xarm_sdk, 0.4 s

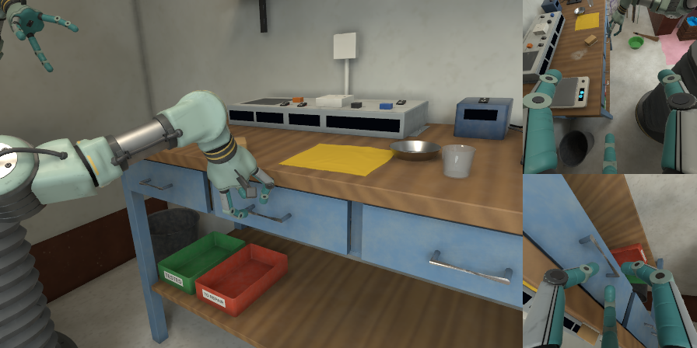R 478 -586 92, 53 9 -84, -47 86 -20, 38, tips 0 -27 147, 23 13 147, -23 13 147. L 441 74 441, 10 -75 -65, -91 -33 25, 142, tips 0 82 147, 71 -41 147, -71 -41 147. Camera -47 -1042 380, 74 59 -32, 61 -79 -6
right.set_servo_cartesian([478.1, -585.8, 91.8, -166.6, 29.9, -144.8])
right.set_gripper_position(225)
right.move_thumb(0.0, -26.7, 146.5)
right.move_index(23.3, 13.5, 146.7)
right.move_middle(-23.3, 13.5, 146.7)
left.set_servo_cartesian([440.9, 73.9, 441.3, 158.9, -45.9, -54.4])
left.set_gripper_position(850)
left.move_thumb(0.0, 82.0, 146.6)
left.move_index(71.1, -41.0, 146.5)
left.move_middle(-71.1, -41.1, 146.5)

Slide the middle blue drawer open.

right.set_servo_cartesian([509.9, -586.8, 47.9, -166.4, 29.8, -144.8])
right.set_gripper_position(173)
right.move_thumb(0.0, -21.7, 146.5)
right.move_index(19.3, 11.5, 146.7)
right.move_middle(-19.3, 11.5, 146.7)
left.set_servo_cartesian([441.1, 73.8, 441.3, 158.9, -46.0, -54.5])
